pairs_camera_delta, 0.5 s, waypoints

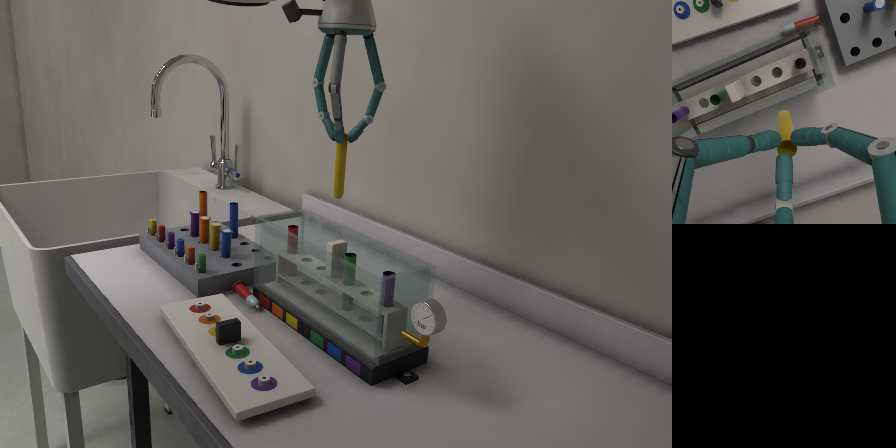R 9 -135 847, -5 95 31, 25 -29 92, 11, tips 0 -10 199, 11 7 199, -11 7 199. Base. Camera 411, 5 -95 -30

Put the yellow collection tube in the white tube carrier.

position x=-21 y=+42 z=-46 rotation rx=-0.8 ry=+7.0 rz=+2.6 grip=-11 thumb thumb_x=+0 thumb_y=+7 thumb_z=-2 index index_x=-9 index_y=-4 index_z=-3 middle middle_x=+9 middle_y=-6 middle_z=-3 | base forward=+0 left=+0 turn_left=+0.0
